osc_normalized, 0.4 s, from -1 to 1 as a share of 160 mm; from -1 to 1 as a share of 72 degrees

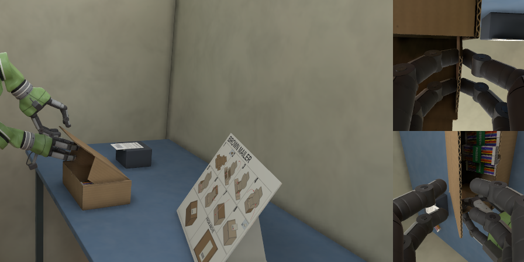R 409 18 231, 69 0 -72, -72 0 -69, 24, tips 18 -19 147, 18 20 146, -18 20 147, -18 -21 146. L 480 108 118, 96 2 -30, -3 100 -1, 0, tips 18 7 144, 18 -5 143, -18 -6 144, -18 6 144. Base. Camera 75 -1371 603, 50 83 -25, 87 -49 9

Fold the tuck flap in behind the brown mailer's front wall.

[0.143, 0.001, -0.114, -0.002, -0.030, -0.002, 0.82, 0.000, 0.044, 0.000, 0.000, -0.031, 0.000, 0.000, -0.039, 0.000, 0.000, 0.031, 0.000, 0.000, 0.000, 0.000, 0.000, 0.000, 0.000, 1.00, 0.000, 0.000, 0.000, 0.000, 0.000, 0.000, 0.000, 0.000, 0.000, 0.000, 0.000, 0.000, 0.000, 0.000, 0.000]
